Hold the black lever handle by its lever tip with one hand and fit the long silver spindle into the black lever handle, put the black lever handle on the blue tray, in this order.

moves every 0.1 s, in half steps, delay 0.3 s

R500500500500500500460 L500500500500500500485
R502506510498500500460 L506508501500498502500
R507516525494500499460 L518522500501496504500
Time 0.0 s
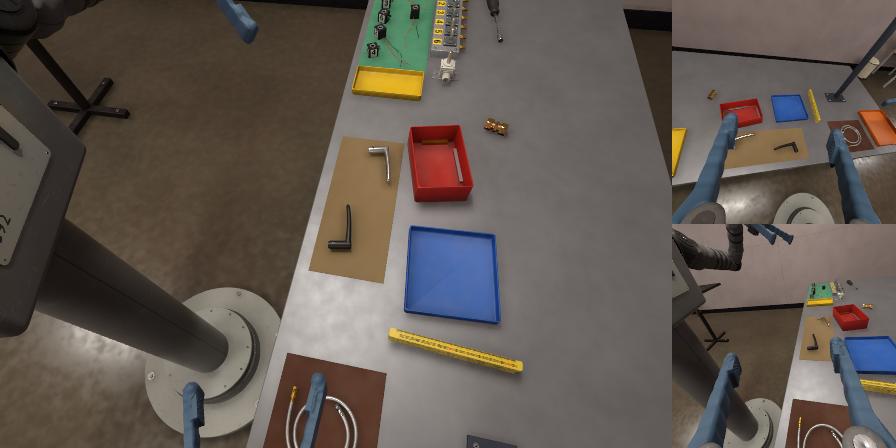C561 R469612264494528596600500507124e399629188 L473578383571557459455493411124e387591463

R514532554487500499460 L539544502504494507500
R522548583481500498460 L560568503504490509500
R527560605475502499462e553518538 L577586506505486513500
R531566614473502500500e561520546 L583598507505484513500
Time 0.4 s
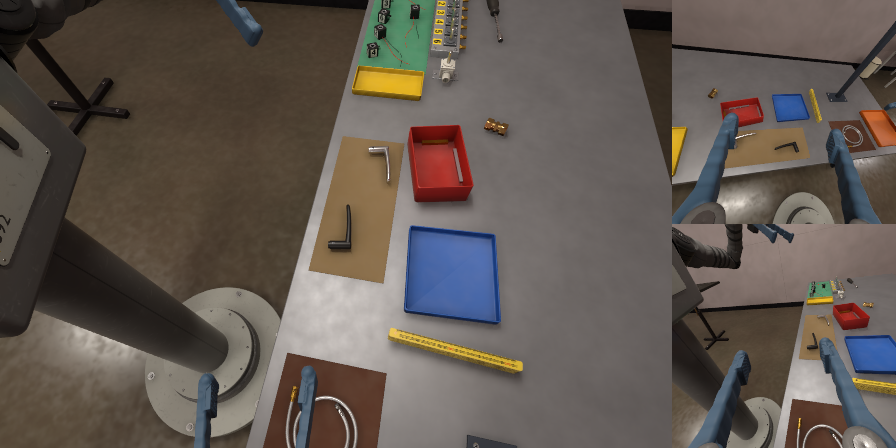C561 R470614267494531595600500507084e401629188 L476581383571559461457493410109e388591463

R531568616473502498500e567520553 L587600506505484515500
R531568616473502498500e570518559 L587602506507484515500
R530568618473502498500 L587602506507484515500
R532570618473504498500 L587602506507484515500
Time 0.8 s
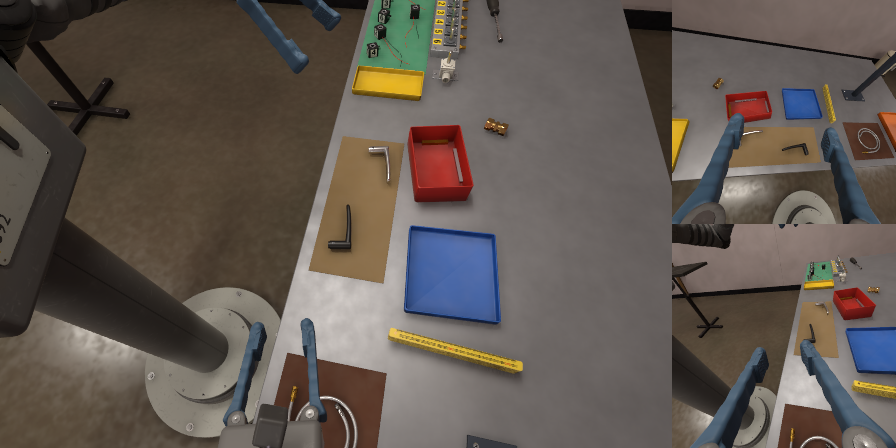C561 R474623283494543590600501507046e408631193 L487594384569565467464492407109e395594460

R532570618473504498500 L585600506507484515500
R531570616471504496500e573508582 L585600506507484515500
R531568616471502496500e573504591 L587600506507482515500
R532568618471502496500e572502597 L587602506505482515500e560520454
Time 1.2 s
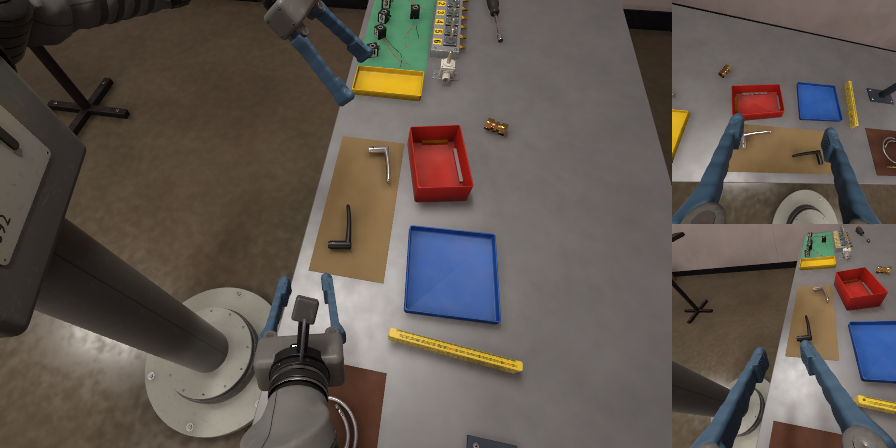C561 R480637306495558581600501506046e423634207 L504614385565573477474493404109e408603452

R532568618473502498500e569496602 L587602504505484515500e561504458
R531568616473502498500e564492607 L587600506507484513500e562484464
R529568616473502498500e561488614 L585600506507484513500e565482459
R529568616471502498500e563474611 L587600506507484513500e570478454
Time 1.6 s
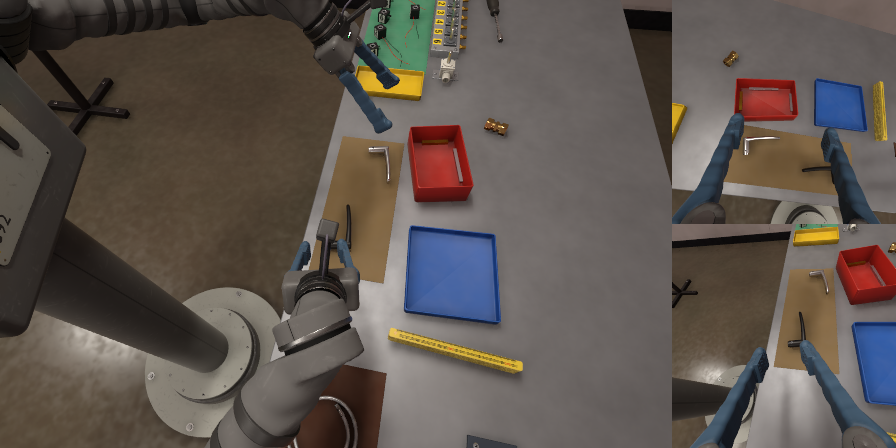C561 R485647323496570572600501505046e433634218 L517629385560579485483494402109e416606446

R530568618471502496500e570454606 L585600506505484515500e572478446
R531568616472504496500e568442608 L585598506505484515500e574478437
R530558600477504497500e558440598 L573584507504486511500e566484437
R523546577481502498500e539454584 L558564504504488507500
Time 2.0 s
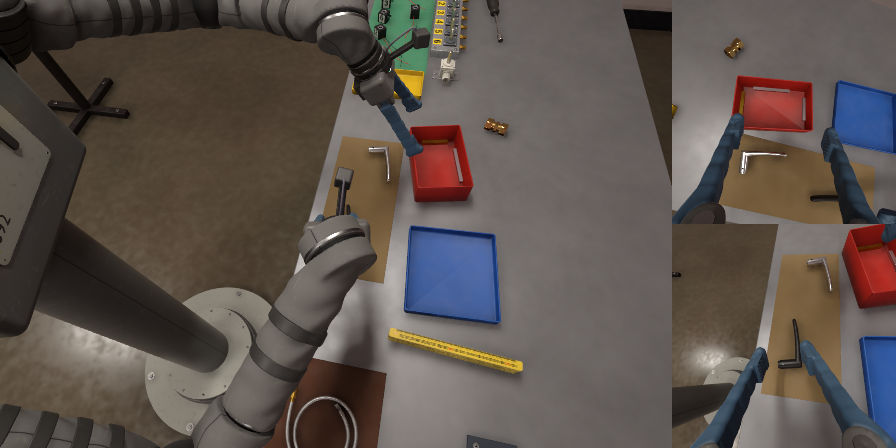C561 R490660345496581558600501505046e447630242 L533648386552585494493497400109e430603436

R514528548487502497500e520470557 L537540502503492503500
R507514525
hold
hold
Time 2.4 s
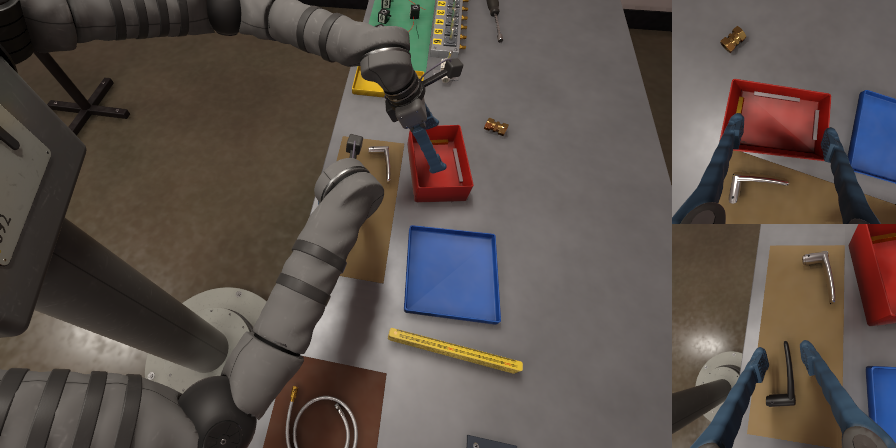C561 R494668359497588548600501504046e455623254 L543660387547588499500499400109e438601428

hold
hold
R500502500498500500478 L496506499500500510500
R500506500494500501500 L491516498500500520500
R500510498485500499500e518472517 L489524496501500533500
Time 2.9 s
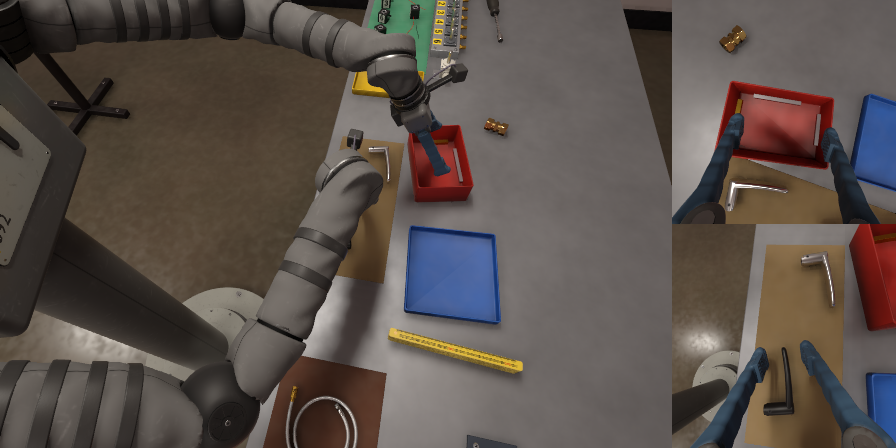C561 R495669361499589546600500503046e456621258 L545661387547588500501500400109e440601426

R499514496477500499500e526456525 L485532497501500541500
R499514496473500500500e528450535 L483534496499500545500
R499514496471500500500 L478540494500500547500
R499514496471500500500e520452547 L478556492499500541500
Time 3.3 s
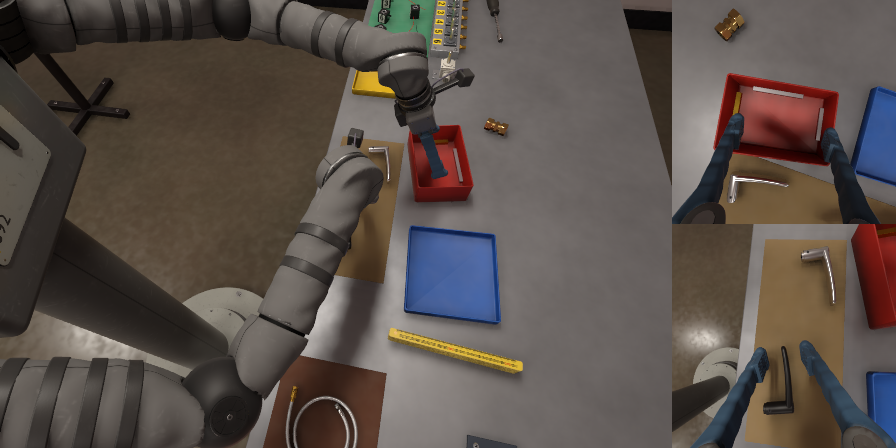C561 R495670361499591542600500503037e456620259 L544664387536593500501500400109e443600422

R499516496471498498500e519448551 L476568493499502533500
R501516496471498498500 L474560493501506522500
R501516496471498498500 L472534492503512512500
R499514496471500498500 L471512490501516506500
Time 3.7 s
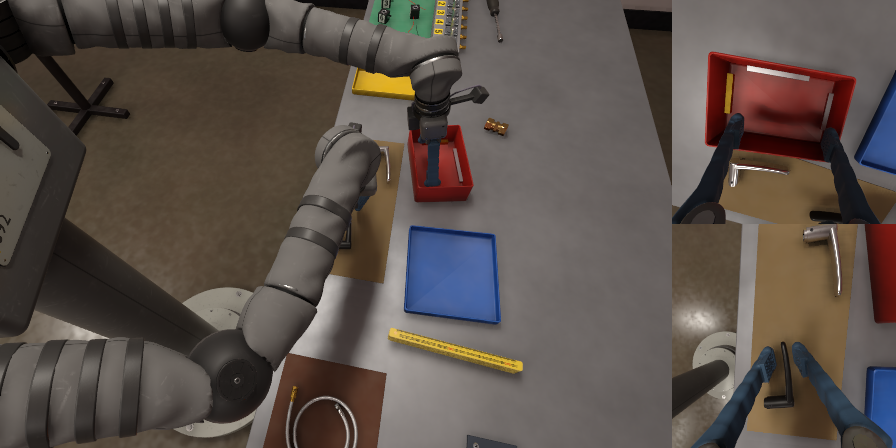C561 R495673360499596527600500503024e461612266 L540672386511599500500500400109e452595408

R499514496473500498500 L469504488501518504500
R499518496477500499500 L471504488501520504500
R499520496482500500500 L471504488501520504500
R500524498 L473502489501516504500
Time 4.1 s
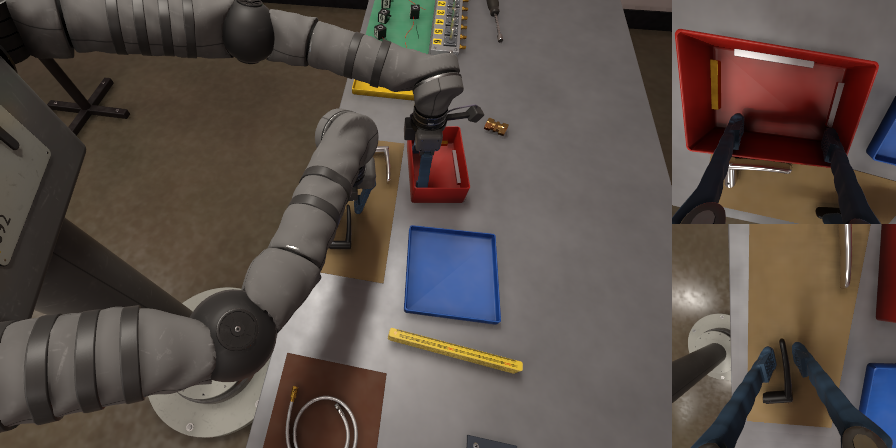C561 R495676360500600508600500504024e462603278 L535678384503600500492500400109e453597403

R500526500 L478502492501514504500
R500526500e496500509 L487500495
R500520500e499496506 L495500497500504500500
R500512502 L515498503498500490500
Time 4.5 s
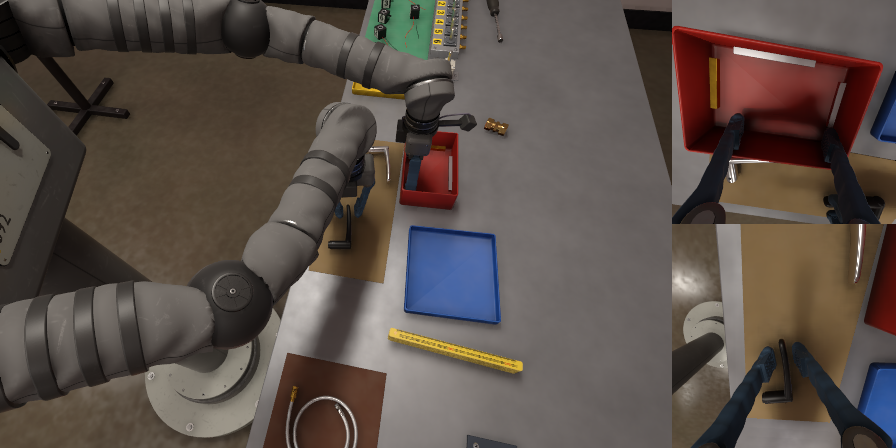C561 R495680359500600500600500504024e461602284 L530679383501600500482500402109e452598407

R500508500 L532494507496500480500
L533494509496500480500
hold
L507500503
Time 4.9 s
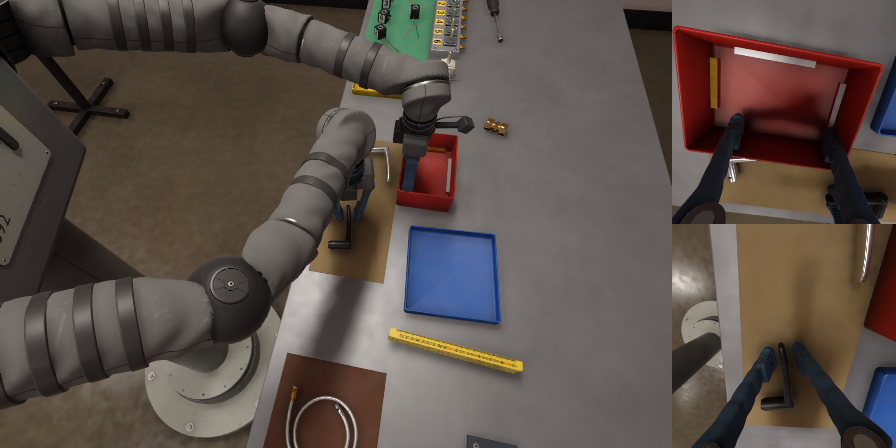C561 R495682359500600500600500504024e461601285 L531678382503600500480501402109e451598408

R500508500500500500490
R500508500500500500490
R500508500500500500490
hold
R498508500500500500482
